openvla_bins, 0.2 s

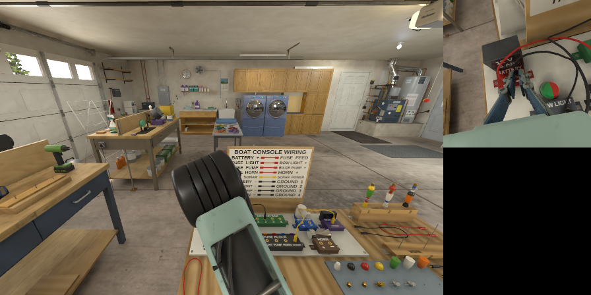R -26 361 798, 1 52 86, 100 0 -1, 10. Base. Camera 682, 0 -94 -34

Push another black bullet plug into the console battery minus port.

128 128 127 128 128 128 47 128 128 128
